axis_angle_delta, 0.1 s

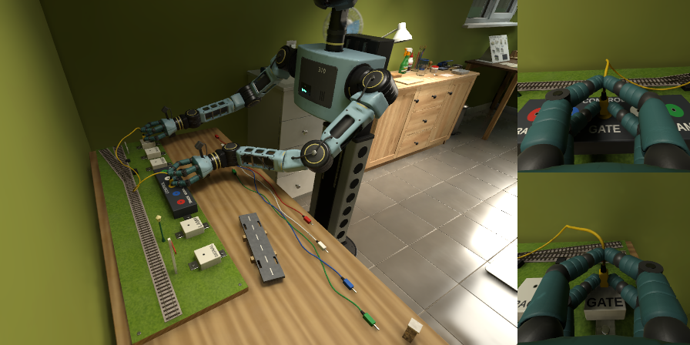R 689 -403 78, 99 1 -14, 0 -100 -2, 0, tips 19 -5 129, 19 6 131, -19 12 131, -19 -11 131. L 676 -9 85, 99 1 -13, 0 -100 -5, 0, tips 19 6 129, 19 -6 131, -19 -11 131, -19 12 130. Base. Camera 818 783 605, -43 -72 -55, -87 50 3

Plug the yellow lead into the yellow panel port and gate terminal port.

right position: -0.3 -0.1 -0.1; rotation: 0.27 0.96 0.03 0.3; gripper: 2.0; thumb: 0.0 -1.5 0.2; index: 0.0 1.2 0.0; middle: 0.0 0.6 0.0; ring: 0.0 -0.7 0.0
left position: -0.4 0.0 -0.1; rotation: 0.05 0.99 -0.09 0.4; gripper: 1.9; thumb: 0.0 1.4 0.2; index: 0.0 -1.2 0.0; middle: 0.0 -0.8 0.0; ring: 0.0 0.6 0.1
base: 0.0 0.0 0.0
